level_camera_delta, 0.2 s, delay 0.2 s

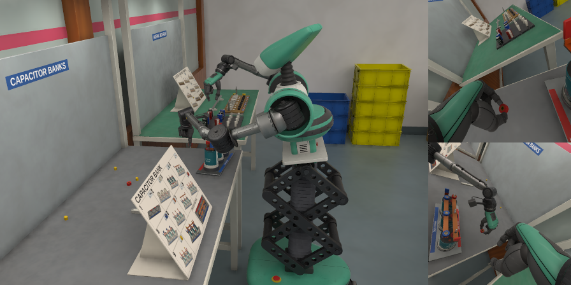R -21 503 1984, -2 100 -1, -86 -2 -50, 17, tips 15 25 124, 15 69 126, 6 44 74, -10 40 66, -21 39 59. L -148 713 1878, 1 100 1, 14 1 -99, 8, tips 15 -31 124, 16 -62 125, 7 -46 63, -10 -43 56, -22 -41 51. Base. Camera 784, -1 36 93, 100 3 0

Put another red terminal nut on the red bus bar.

R500500500500500500501t500500500i500500500m500500500r500500500l500501500 L555423492498476500492t501490497i502511497m500501501r500500500l500500500 B500500500
